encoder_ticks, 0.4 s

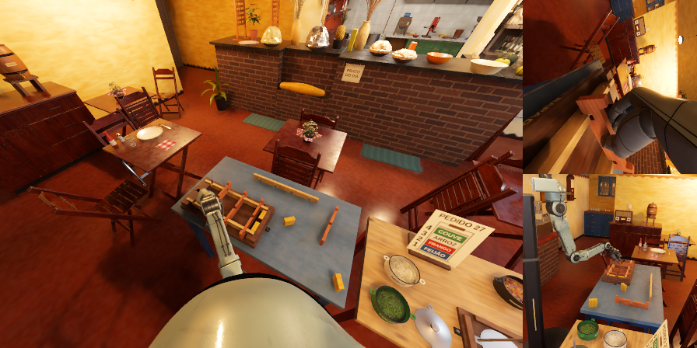R joints -18 14 91 0 -55 -51, 700 180 89, 50 -33 -80, 55 83 0, 8, tips 20 41 148, 31 69 149, 8 68 150, -14 51 67. Torso joints 745. Base. Head -7 46. Camera 110 -10 887, 69 -8 -72, -12 -99 0
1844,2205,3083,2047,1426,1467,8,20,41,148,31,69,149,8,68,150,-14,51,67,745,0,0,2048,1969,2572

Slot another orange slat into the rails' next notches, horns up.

1844,2201,3063,2047,1451,1467,0,21,63,141,29,59,146,7,56,144,-14,51,68,745,0,0,2048,1969,2572
